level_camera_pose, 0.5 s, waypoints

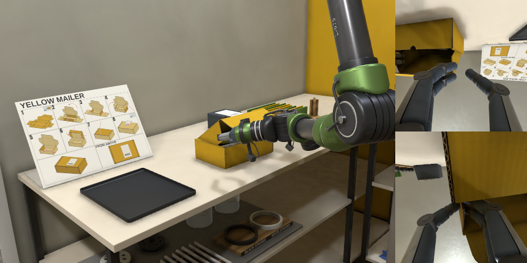R 228 403 1438, -75 5 66, -66 1 -75, 0, tips 0 -8 144, 12 6 146, -12 5 146. L 78 372 1198, -42 35 83, -90 -8 -43, 15, tips 0 17 146, 12 -16 147, -12 -16 146. Base. Camera 1306, -1 28 96, 100 5 0
R557601609425505566434501425000t500500500i500500500m500500500 L520593549458535583410492457015t500500500i500500500m500500500 B500500500

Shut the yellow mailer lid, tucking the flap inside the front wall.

R557602610425506566434501425000t500517492i500477484m500486493 L524581560487579560402481504037t500510500i500490500m500490500
